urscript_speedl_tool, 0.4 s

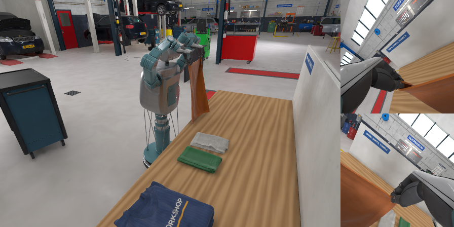R 143 315 1445, 31 95 -5, 84 -30 -45, 0, tips 14 40 124, 21 48 125, 3 46 125. L 255 315 1657, 29 96 -1, -96 29 1, 0, tips 16 -42 125, 22 -49 125, 8 -50 125. Base. Camera 1623, -1 45 89, 100 3 0

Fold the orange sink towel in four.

speedl(in_tool([-0.007, -0.101, 0.036, 0.15, -0.04, 0.00]), a=5) # right
rq_move(255) # right
set_thumb([0.000, 0.000, 0.000]) # right
set_index([0.000, 0.000, 0.000]) # right
set_middle([0.000, 0.000, 0.000]) # right
speedl(in_tool([-0.044, 0.088, 0.039, -0.13, 0.02, 0.10]), a=5) # left
rq_move(255) # left
set_thumb([0.000, 0.000, 0.000]) # left
set_index([0.000, 0.000, 0.000]) # left
set_middle([0.000, 0.000, 0.000]) # left
set_base([0.000, 0.000, 0.000])
